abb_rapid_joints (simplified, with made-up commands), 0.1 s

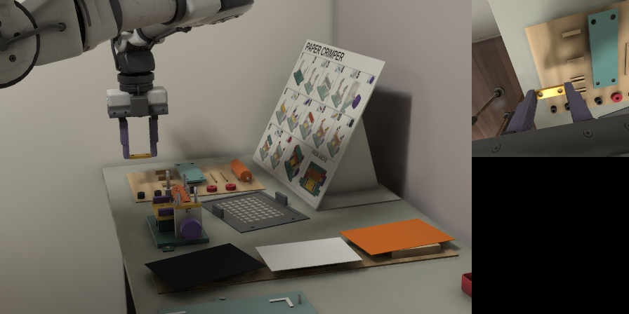R joints -29 97 -107 91 -82 73 21, 405 526 798, -1 0 -100, 99 11 -1, 42. Torso joints 604. Base. Camera 429 -958 1191, 10 96 -27, 99 -12 -3
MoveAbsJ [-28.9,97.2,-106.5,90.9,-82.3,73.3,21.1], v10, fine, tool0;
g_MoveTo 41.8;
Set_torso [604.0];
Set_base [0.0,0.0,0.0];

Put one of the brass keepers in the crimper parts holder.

MoveAbsJ [-30.2,93.5,-109.6,88.9,-85.6,70.1,21.2], v300, fine, tool0;
g_MoveTo 36.7;
Set_base [0.1,0.0,0.0];
